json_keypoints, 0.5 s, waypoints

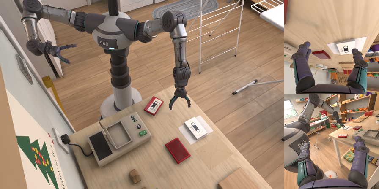R 288 -109 1091, -10 99 -7, 99 9 -14, 83, tips 0 -50 96, 8 49 97, -8 49 97. L 346 440 931, 41 16 -90, -36 93 1, 81, tips 0 46 96, 8 -45 97, -8 -45 97. Camera 865 380 1707, -57 -14 -81, -25 97 1
{"right": {"points": [300.5, -228.3, 1099.3, 237.4, -113.9, 1098.0, 339.2, -104.4, 1084.0], "thumb": [0.0, -49.8, 96.1], "index": [7.6, 49.0, 96.9], "middle": [-7.6, 49.0, 96.9]}, "left": {"points": [296.4, 420.0, 1038.2, 328.1, 486.8, 931.1, 363.8, 392.8, 930.3], "thumb": [0.0, 46.5, 96.1], "index": [7.6, -45.3, 96.7], "middle": [-7.6, -45.4, 96.6]}}

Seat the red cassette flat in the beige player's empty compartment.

{"right": {"points": [300.5, -228.4, 1099.3, 237.4, -114.1, 1098.0, 339.2, -104.6, 1084.0]}, "left": {"points": [251.9, 351.4, 1033.3, 306.9, 390.2, 922.0, 285.3, 292.3, 922.4], "index": [7.6, -44.6, 96.8], "middle": [-7.6, -44.5, 96.6]}}
